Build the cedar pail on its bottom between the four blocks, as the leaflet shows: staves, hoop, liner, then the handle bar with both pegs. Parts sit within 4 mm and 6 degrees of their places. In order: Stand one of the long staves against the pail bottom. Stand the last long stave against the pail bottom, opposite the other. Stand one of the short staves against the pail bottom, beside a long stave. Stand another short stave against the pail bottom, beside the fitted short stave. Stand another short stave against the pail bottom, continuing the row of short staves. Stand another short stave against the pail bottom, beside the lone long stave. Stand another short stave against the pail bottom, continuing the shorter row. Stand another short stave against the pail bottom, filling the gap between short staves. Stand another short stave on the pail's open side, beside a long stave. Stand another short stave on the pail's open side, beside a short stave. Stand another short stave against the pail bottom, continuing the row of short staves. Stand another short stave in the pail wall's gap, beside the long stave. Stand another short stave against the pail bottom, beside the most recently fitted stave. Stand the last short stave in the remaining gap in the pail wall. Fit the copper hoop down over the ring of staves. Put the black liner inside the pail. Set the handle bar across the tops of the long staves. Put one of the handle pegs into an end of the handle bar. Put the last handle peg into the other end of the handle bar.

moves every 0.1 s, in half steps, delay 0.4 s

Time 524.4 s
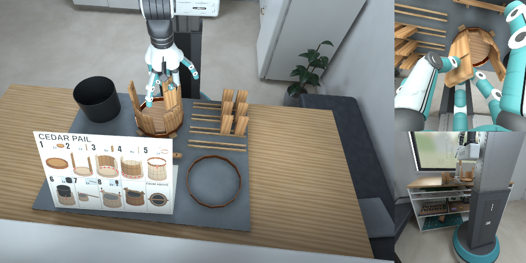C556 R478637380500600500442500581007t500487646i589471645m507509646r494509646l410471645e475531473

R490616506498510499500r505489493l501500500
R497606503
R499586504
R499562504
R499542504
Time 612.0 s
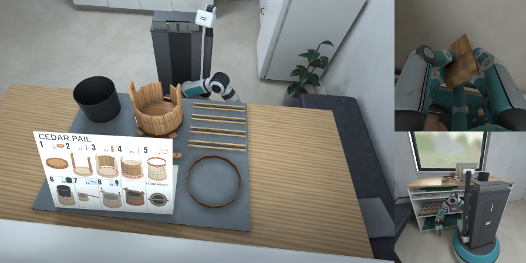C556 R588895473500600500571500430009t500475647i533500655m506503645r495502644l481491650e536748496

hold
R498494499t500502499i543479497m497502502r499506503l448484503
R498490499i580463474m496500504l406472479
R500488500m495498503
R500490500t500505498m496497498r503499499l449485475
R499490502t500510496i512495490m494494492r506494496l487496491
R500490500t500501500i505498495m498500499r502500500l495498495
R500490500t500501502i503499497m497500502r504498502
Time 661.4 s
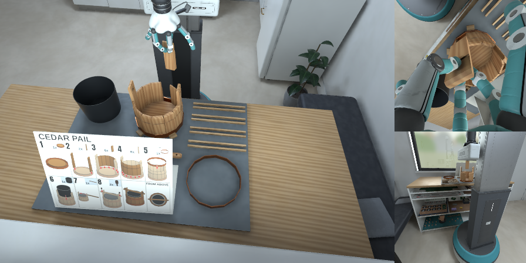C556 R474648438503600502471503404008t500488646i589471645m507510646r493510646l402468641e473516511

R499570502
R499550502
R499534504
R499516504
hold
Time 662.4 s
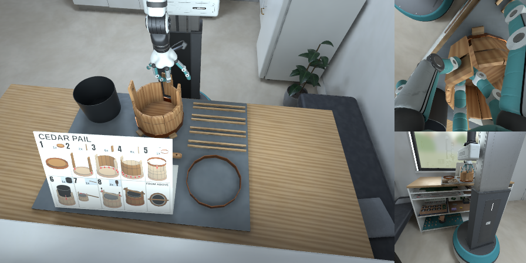C556 R471682436502600502470502405008t500488646i589471645m508510646r493510646l402468641e471527479

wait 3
R497500497
R496502491
R494506484m497487493
R491508479
R492510485500502500500
R496510493
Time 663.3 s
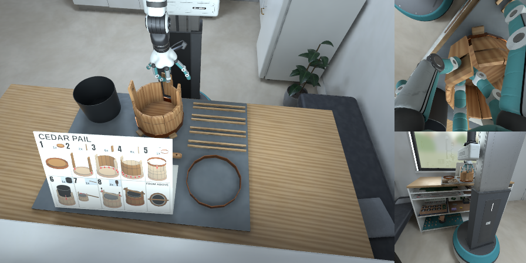C556 R471682436502600502470502405008t500488646i589471645m508510646r493510646l402468641e471528478

R498506499
hold
hold
R498498501
hold
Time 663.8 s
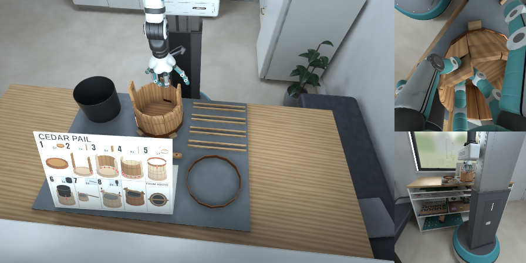C556 R470685431502600502469502405008t500488646i589471645m508510646r493510646l402468641e470530474

R498498501500498500500
R499500502
R499508502
R498516501
R498520501
R499522502
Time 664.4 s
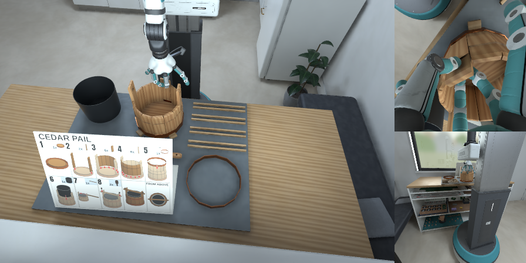C556 R469685431502600502469502405008t500488646i589471645m508510646r493510646l402468641e470531474

R499516502
R498510501
hold
hold
R499500504
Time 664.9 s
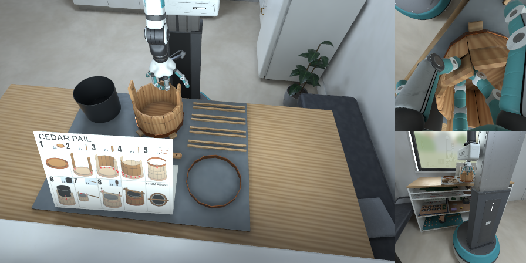C556 R470690431502600502470503405008t500488646i589471645m508510646r493510646l402468641e470534470

hold
hold
Rt501515491m497491495r503491495
Rt500505497m499497498r501496498l499500500
Rt500499500m501500500r499500500
Rm501500500r499500500
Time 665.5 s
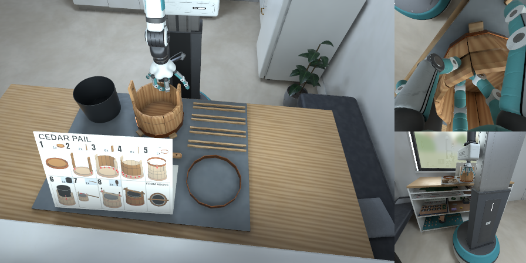C556 R470692431502600502470502405008t500488646i589471645m508510646r493510646l402468641e470535469

R498498501m501501500r499501500
R498496501t500500499l501500501
R499486502t500498500m502502500r498502500l500500501
R499472502t500493500i508498496m505506500r495506500l495498497
R500452500500504500500t500491499i515495491m505507500r495506500l493498494
R503434497499506502500t500494499i516495490m503505500l489497491
R511416489498508501500t500498500i515495490l489497491
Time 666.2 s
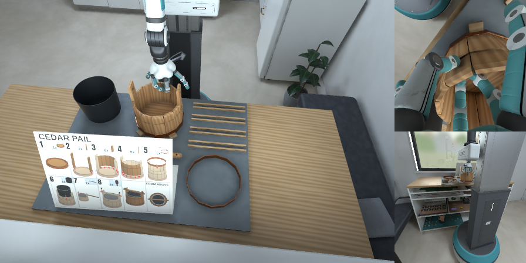C556 R469691431502600502470502405012t500486647i589471645m509512646r492511646l402468641e470534469

R521408477498510501500i511497492
R536412460497512503500i507498494l495498496
R549426443497512503500
R562446426498512501500
R572464414498512501500i504499496
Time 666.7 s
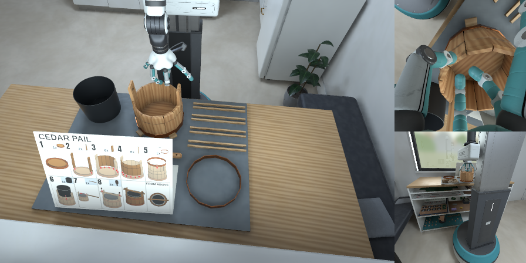C556 R470679430501600501467501406028t500478646i603466637m513518646r487517646l394466635e472526481

R578480406498512501500i504499496
R583492403498512501500l499500499
R583498403498510501500
R583498403496510501500
R583500403496510501500l498499498
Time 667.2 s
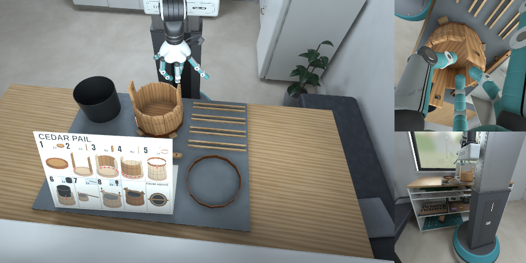C556 R484659415498600498456498410028t500478647i609465633m513518646r487518646l388463630e478524485

R583502403496510501500
R581510404494510500500
R578520408493510502500l499500499
R571538418493512502500
R562558428494512500500
